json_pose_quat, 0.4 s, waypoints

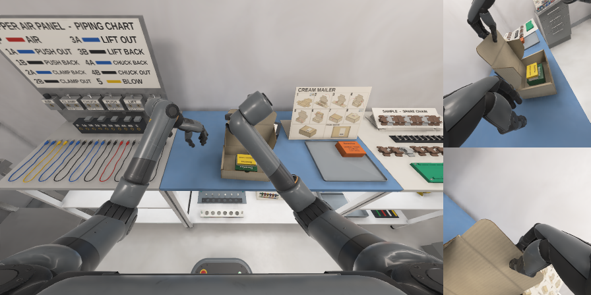R 645 -136 1144, 35 -25 -90, 92 -7 38, 2, tips 17 35 124, 24 53 125, 6 54 125, -13 56 122. L 579 108 1033, -3 -2 -100, -40 92 -1, 25, tips 17 -26 124, 25 -68 125, 6 -68 125, -14 -68 121. Base. Head 0 49. Camera 129 0 1516, 66 0 -75, 0 -100 0
{"right": {"position": [0.645, -0.136, 1.144], "rotation": [0.214, 0.730, 0.648, 0.049], "gripper": 0.002, "thumb": [0.017, 0.035, 0.124], "index": [0.024, 0.053, 0.125], "middle": [0.006, 0.054, 0.125], "ring": [-0.013, 0.056, 0.122]}, "left": {"position": [0.579, 0.108, 1.033], "rotation": [0.015, 0.203, -0.979, 0.006], "gripper": 0.025, "thumb": [0.017, -0.026, 0.124], "index": [0.025, -0.068, 0.125], "middle": [0.006, -0.068, 0.125], "ring": [-0.014, -0.068, 0.121]}, "base": [0.000, 0.000, 0.000], "head": [-0.001, 0.849]}

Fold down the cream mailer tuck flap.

{"right": {"rotation": [0.215, 0.730, 0.647, 0.049], "gripper": 0.000, "thumb": [0.021, 0.063, 0.111], "index": [0.023, 0.039, 0.118], "middle": [0.006, 0.046, 0.120], "ring": [-0.013, 0.050, 0.119]}, "left": {"position": [0.579, 0.107, 1.032], "index": [0.025, -0.067, 0.125]}, "head": [-0.003, 0.849]}
